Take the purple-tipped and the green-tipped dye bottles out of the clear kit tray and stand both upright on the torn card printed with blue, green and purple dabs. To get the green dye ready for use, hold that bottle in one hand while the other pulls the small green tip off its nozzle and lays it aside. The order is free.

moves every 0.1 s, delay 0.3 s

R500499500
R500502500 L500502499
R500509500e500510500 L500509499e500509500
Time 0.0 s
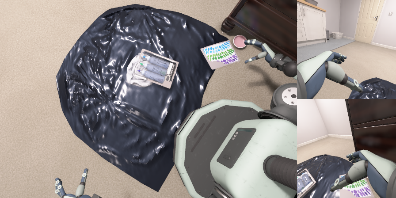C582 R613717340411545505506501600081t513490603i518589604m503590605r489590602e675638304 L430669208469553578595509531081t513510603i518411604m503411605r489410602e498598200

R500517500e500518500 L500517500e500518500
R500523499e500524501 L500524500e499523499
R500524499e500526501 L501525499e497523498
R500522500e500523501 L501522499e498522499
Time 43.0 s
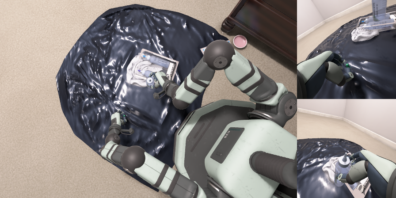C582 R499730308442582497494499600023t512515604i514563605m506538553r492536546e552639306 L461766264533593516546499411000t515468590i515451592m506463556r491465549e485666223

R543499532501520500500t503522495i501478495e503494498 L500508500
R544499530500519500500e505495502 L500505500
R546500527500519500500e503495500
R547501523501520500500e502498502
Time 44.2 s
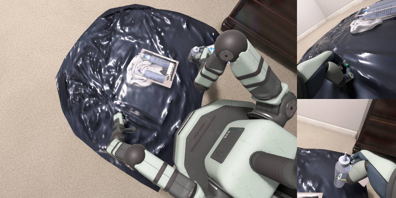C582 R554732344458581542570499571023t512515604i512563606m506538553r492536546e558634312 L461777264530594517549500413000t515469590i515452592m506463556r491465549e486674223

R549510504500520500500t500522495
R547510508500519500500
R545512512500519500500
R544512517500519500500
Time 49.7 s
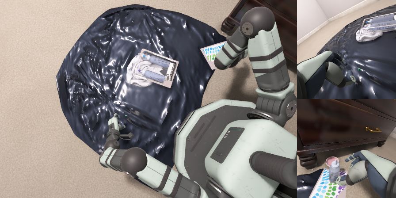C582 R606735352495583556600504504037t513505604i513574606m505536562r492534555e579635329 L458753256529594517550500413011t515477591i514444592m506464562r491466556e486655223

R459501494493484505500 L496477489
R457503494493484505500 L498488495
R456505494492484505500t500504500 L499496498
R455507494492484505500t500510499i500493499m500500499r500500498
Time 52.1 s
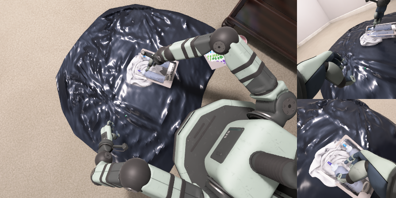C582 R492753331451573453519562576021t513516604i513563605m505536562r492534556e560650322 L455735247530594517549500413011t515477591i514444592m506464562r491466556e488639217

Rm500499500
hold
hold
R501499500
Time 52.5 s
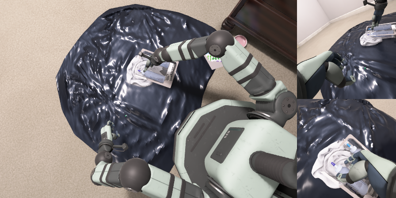C582 R490755331451573452518562576023t513515605i513564605m505537563r492534555e558654321 L455735247530594517549500413011t515477591i514444592m506463562r491466556e488639217

R501500500
R499504500499499501500
R498509501497499501500
R497513500497499501500
R496514498497499501500
R496513495498499501500
R496511493
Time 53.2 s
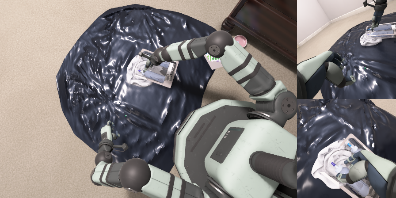C582 R490757331451571450517564575023t513515604i513564605m505536563r492534555e558656322 L455735247530594517549500413011t515477591i514444592m506464562r491466556e488639217

R497508494
R498505496
R499502498
hold
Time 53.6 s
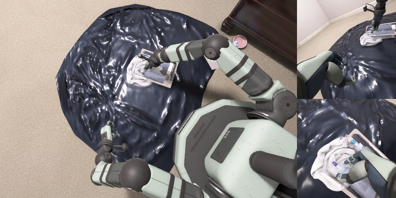C582 R488763329451569447515566573023t513515604i513564605m505536563r492534555e556662321 L455735247530594517549500413011t515477591i514444592m506464562r491466556e488639217

hold
Rt500503500i500497500
Rt500505500i500495500
Ri500495500
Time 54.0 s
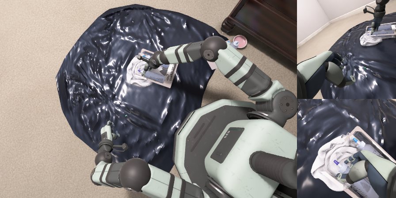C582 R487764328451569448515566573022t513515604i513564605m505536563r492534555e555664320 L455735247530594517549500413011t515477591i514444592m506464562r491466556e488639217

Rt500504500i500495500
Rt500504500i500495500
Rt500504500i500497500
Rt500502499i500497499m500500499
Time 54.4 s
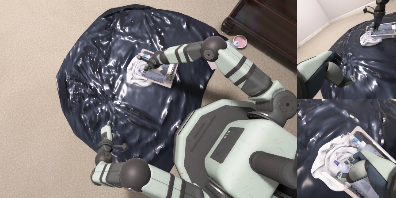C582 R487764328451569448515566573017t513519604i513560605m505536562r492534555e555664320 L455735247530594517549500413011t515477591i514444592m506463562r491466556e488639217

Rm500500498r500500499
Rr500500498
Rm500500498
hold
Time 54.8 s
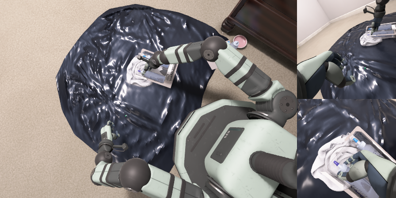C582 R487764328451569448515566573014t513520605i513558606m505536562r492534555e555664320 L455735247530594517549500413011t515477591i514444592m506463562r491466556e488639217

hold
hold
R500497500
R501493500
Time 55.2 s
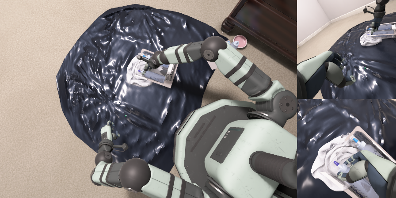C582 R487764328451569448515566573015t513520604i513558605m505536560r492534553e555664320 L455735247530594517549500413011t515477591i514444592m506464562r491466556e488639217

R502486501501500500500
R504480500503500499500
R505474499506500497500
R506470497508500496500
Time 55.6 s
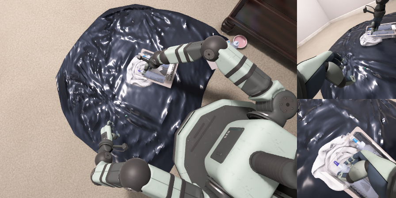C582 R487764328451569448515566573015t513520604i513558605m505536560r492534553e556662321 L455735247530594517549500413011t515477591i514444592m506464562r491466556e488639217

R509467495509500495500
R512465494509500495500
R515463493509501495500
R518463492509501495500
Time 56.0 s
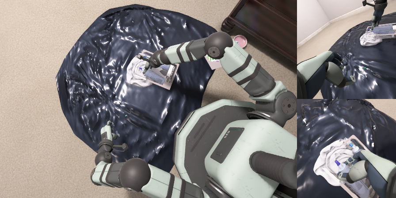C582 R489753328453575453518560578015t512520604i513558605m505536560r492534553e556652319 L455735247530594517549500413011t515477591i514444592m506463562r491466556e488639217

R519463492510500494500
R520464493510500494500
R521469495510501494500
R522475498511501493500
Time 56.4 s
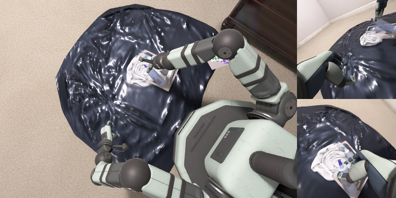C582 R496738325458584465522547585015t512520604i513558605m505536560r492534553e558636313 L455735247530594517549500413011t515477591i514444592m506464562r491466556e488639217

R524484502512500491500
R525491506513501490500
R525496507513501490500
R524497507513501490500
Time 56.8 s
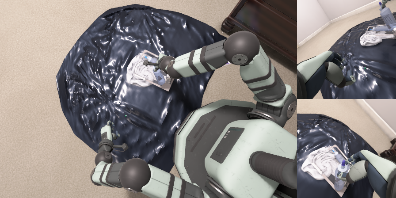C582 R505725324466592479527531591015t512520604i513558605m505536560r492534553e561623304 L455735247530594517549500413011t515477591i514444592m506463562r491466556e488639217

R520497506511501492500
R514498504508501494500
R507499503
hold
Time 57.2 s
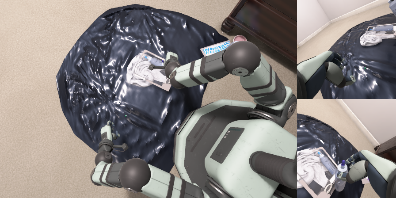C582 R516723327480598498531508595015t512520604i513558605m505536560r492534553e558621295 L455735247530594517549500413011t515477591i514444592m506464562r491466556e488639217

hold
hold
hold
hold
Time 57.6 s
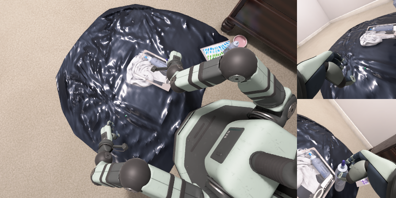C582 R520722328485599505532500595015t512520604i513558605m505536560r492534553e557621292 L455735247530594517549500413011t515477591i514444592m506464562r491466556e488639217

hold
hold
hold
hold
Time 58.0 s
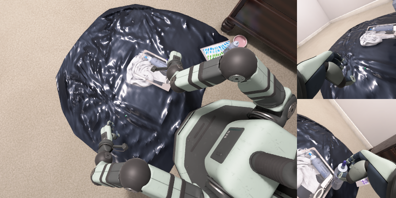C582 R520722328485599505532500595015t512520604i513558605m505536560r492534553e557621292 L455735247530594517549500413011t515477591i514444592m506464562r491466556e488639217

hold
hold
hold
hold
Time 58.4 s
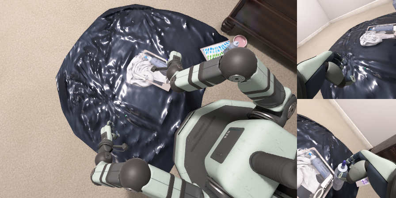C582 R520722328485599505532500595015t512520604i513558605m505536560r492534553e557621292 L455735247530594517549500413011t515477591i514444592m506464562r491466556e488639217

hold
hold
hold
hold
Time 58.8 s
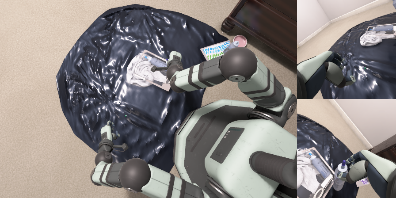C582 R520722328485599505532500595015t512520604i513558605m505536560r492534553e557621292 L455735247530594517549500413011t515477591i514444592m506463562r491466556e488639217

hold
hold
hold
hold
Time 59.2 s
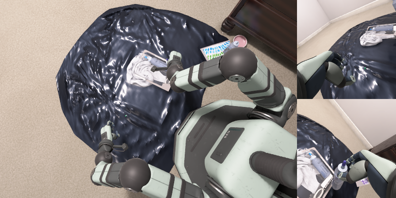C582 R520722328485599505532500595015t512520604i513558605m505536560r492534553e557621292 L455735247530594517549500413011t515477591i514444592m506463562r491466556e488639217

hold
hold
hold
hold
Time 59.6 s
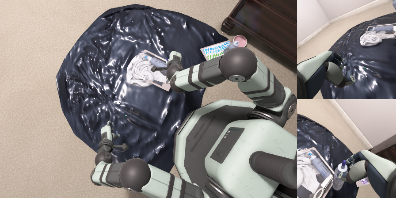C582 R520722328485599505532500595015t512520604i513558605m505536560r492534553e557621292 L455735247530594517549500413011t515477591i514444592m506464562r491466556e488639217

hold
hold
hold
hold
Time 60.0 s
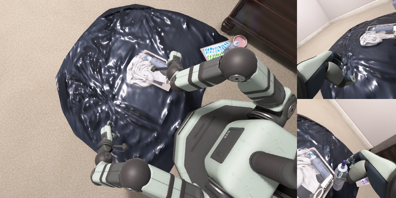C582 R520722328485599505532500595015t512520604i513558605m505536560r492534553e557621292 L455735247530594517549500413011t515477591i514444592m506464562r491466556e488639217

hold
hold
hold
hold
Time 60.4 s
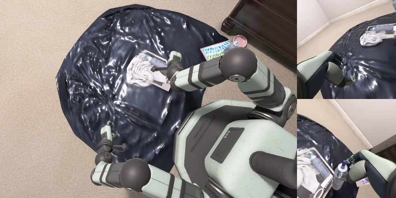C582 R520722328485599505532500595015t512520604i513558605m505536560r492534553e557621292 L455735247530594517549500413011t515477591i514444592m506464562r491466556e488639217

hold
hold
hold
hold
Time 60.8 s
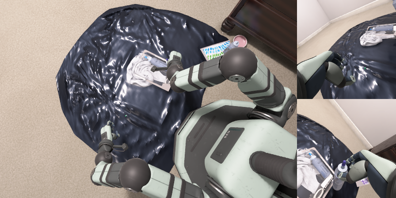C582 R520722328485599505532500595015t512520604i513558605m505536560r492534553e557621292 L455735247530594517549500413011t515477591i514444592m506463562r491466556e488639217

hold
hold
hold
hold
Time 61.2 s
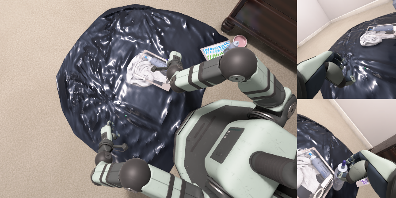C582 R520722328485599505532500595015t512520604i513558605m505536560r492534553e557621292 L455735247530594517549500413011t515477591i514444592m506464562r491466556e488639217

hold
hold
hold
Rt501503500m500500499r500501499
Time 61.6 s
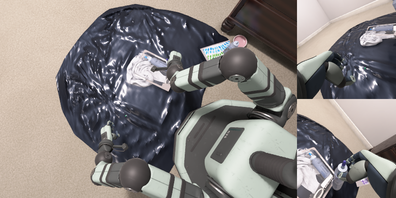C582 R520722328485599505532500595015t512520604i513558605m505536560r492534553e557621292 L455735247530594517549500413011t515477591i514444592m506464562r491466556e488639217

hold
hold
hold
hold
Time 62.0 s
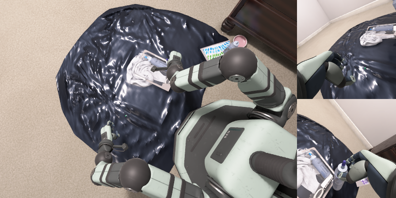C582 R520722328485599505532500595015t512520604i513558605m505536560r492534553e557621292 L455735247530594517549500413011t515477591i514444592m506464562r491466556e488639217

hold
hold
hold
hold
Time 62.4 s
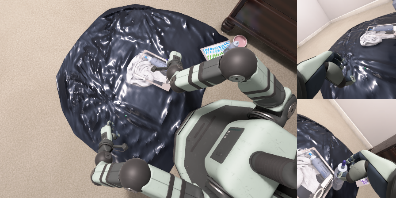C582 R520722328485599505532500595015t513520604i513558605m505536559r492535552e557621292 L455735247530594517549500413011t515477591i514444592m506464562r491466556e488639217

hold
R506499501502503501500t500504499i500496499
R512499503503506502500t501508498i501492498m500501498r500500498
R519499506504509503500m500500497
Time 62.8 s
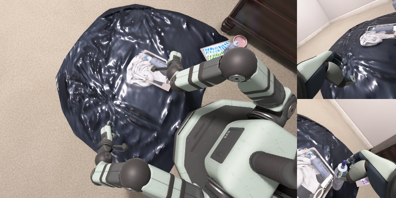C582 R520722328485599505532500595015t513520604i513558605m505536559r492535552e557621292 L455735247530594517549500413011t515477591i514444592m506463562r491466556e488639217

R525499508505513503500r500500498
R529499510506515503500t500507499m500500497r500500498
R531500510507516504500
R532500510507517504500r500501498
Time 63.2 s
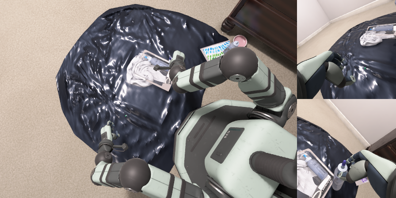C582 R525722330483598510539497592014t513521604i513557605m505537557r492535551e557621293 L455735247530594517549500413011t515477591i514444592m506463562r491466556e488639217

R532500510507517504500
R532500511507517504500t500508498m500501499r500501498
R532500511507517504500
R532501510507517504500
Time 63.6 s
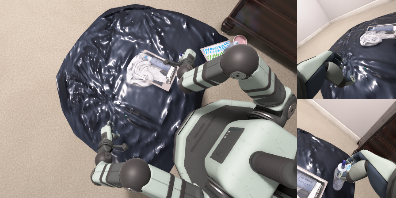C582 R536722334482596522558493581014t513521604i513557605m505537554r492535549e558621295 L455735247530594517549500413011t515477591i514444592m506464562r491466556e488639217

R532502510507517504500
R531504510507517504500
R531505511507517504500
R531507510507517504500
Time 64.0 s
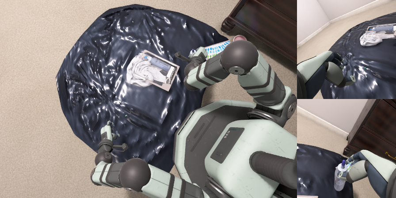C582 R552723340484591537579489560014t513521604i513557605m505538553r492536547e558623298 L455735247530594517549500413011t515477591i514444592m506464562r491466556e488639217

R531509510507517504500
R531512511507517504500e501518521
R531514511507517504500e502519522
R531515511507517504500e503520521
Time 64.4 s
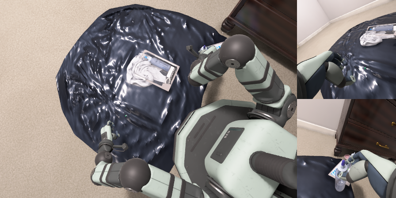C582 R564725345489587549591489540014t513521604i513557605m505538553r492536547e558626304 L455735247530594517549500413011t515477591i514444592m506464562r491466556e488639217

R531516510507517504500
R529516510507516504500
R526515509506514503500
R520511507504511502500
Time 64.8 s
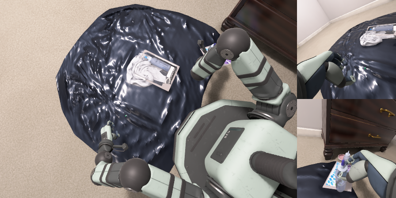C582 R579731351499580560599493511014t513521604i513557605m505538553r492536547e559634313 L455735247530594517549500413011t515477591i514444592m506463562r491466556e488639217

R513507504503507502500
R507504502
hold
R500499500500501500500
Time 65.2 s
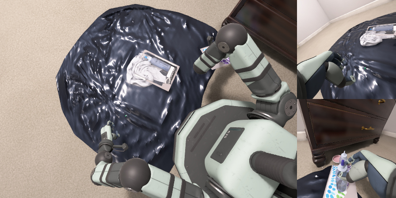C582 R590737354508575566600497491014t512521604i513557605m505538553r492536547e562641320 L455735247530594517549500413011t515477591i514444592m506463562r491466556e488639217

hold
hold
hold
hold
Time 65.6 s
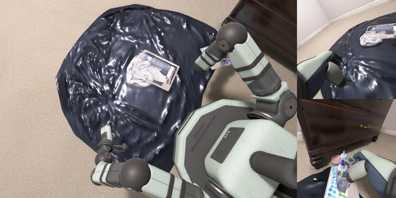C582 R592738355510574567599499486014t512521604i513557605m505538553r492536547e562642321 L455734247530594517549500413011t515477591i514444592m506463562r491466556e488639217

hold
hold
hold
R500500500
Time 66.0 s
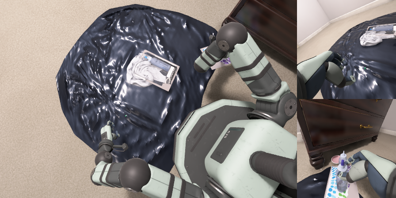C582 R592738355511574567599499486014t512521604i513557605m505538553r492536547e563642321 L455735247530594517549500413011t515477591i514444592m506464562r491466556e488639217

R500504499501500501500
R500509498502501501500
R500512498503501501500
R500513498503501501500
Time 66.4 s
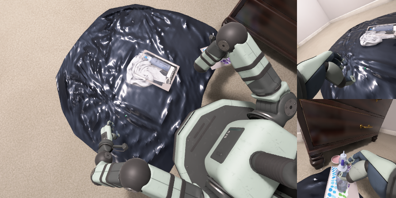C582 R592738355511574567599499486014t512521604i513557605m505538553r492536547e562642321 L455735247530594517549500413011t515477591i514444592m506464562r491466556e488639217

R500510499
R500506500t501506499i501494499
Rt500502500i500498500
Rt500499500i500501500
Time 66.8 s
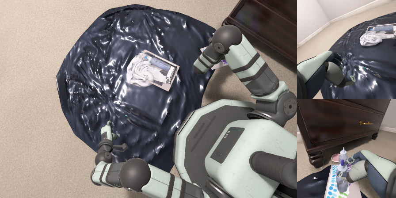C582 R592743355511571569599501484014t512521604i513557605m505538553r492536547e560648322 L455735247530594517549500413011t515477591i514444592m506464562r491466556e488639217

hold
Rt500499500i500501500
Rt500499500i500501500
Rt500497500i500503500
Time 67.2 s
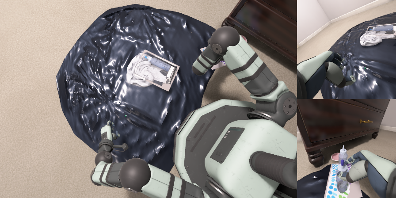C582 R592745355510571570599501484016t512520604i513559605m505538553r492536547e560649322 L455734247530594517549500413011t515477591i514444592m506463562r491466556e488639217

Rt500493500i500507500m500499503r500499502
R500500500t500493500i500507500m500499506r500498505
Rm500499506r500498506
Rm500500505
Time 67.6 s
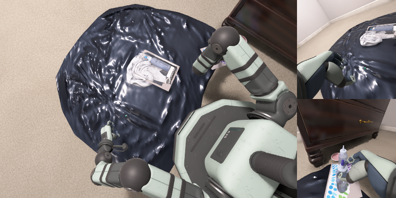C582 R592745355510571569599501484018t512518604i513560605m505538553r492536547e560649322 L455735247530594517549500413011t515477591i514444592m506463562r491466556e488639217

Ri500501500m500500503r500500504
Rm500500502
hold
Rm500500501r500500501
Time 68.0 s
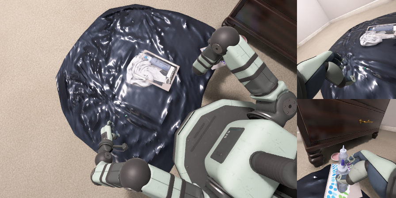C582 R592745355510571569599501484027t512512604i513567605m505537561r492534553e560649322 L455735247530594517549500413011t515477591i514444592m506464562r491466556e488639217

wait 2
R500497497
R500493493
R499488489
R497484486
R497478484
